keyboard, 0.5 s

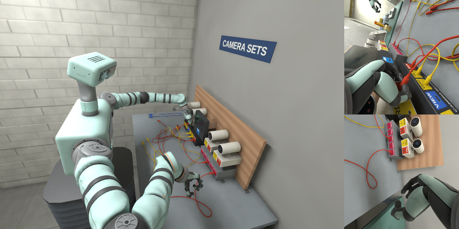R 125 587 410, 31 88 -37, 77 0 64, 11, tips 14 22 91, 15 56 92, 6 36 62. L 172 656 1044, 37 92 10, -27 0 96, 3, tips 16 -26 91, 16 -45 93, 6 -38 52. Base. Camera 779, 2 48 87, 100 -5 0

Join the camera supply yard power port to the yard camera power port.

R> a1 s1 L> d8 r1 w3 x3
